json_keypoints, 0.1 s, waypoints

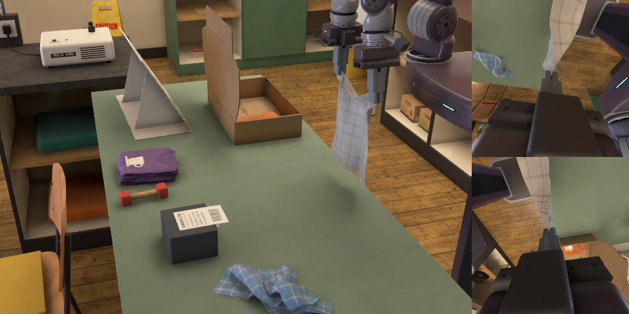R 342 -153 311, -1 0 -100, 100 1 -1, 2. L 343 56 311, 0 18 -98, -100 1 1, 2. Base. Camera 970 1190 815, -22 -86 -47, -97 25 -1
{"right": {"points": [342.8, -152.3, 430.9, 331.3, -152.7, 310.9, 353.0, -152.5, 310.8]}, "left": {"points": [343.1, 35.0, 428.8, 331.7, 56.5, 310.8, 353.4, 56.3, 310.7]}, "base": [0.0, 0.0, 0.000]}

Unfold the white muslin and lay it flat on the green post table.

{"right": {"points": [342.6, -152.2, 431.0, 331.7, -152.7, 311.0, 352.2, -152.5, 310.9]}, "left": {"points": [342.6, 36.1, 429.1, 332.3, 56.4, 310.9, 352.3, 56.3, 310.8]}}
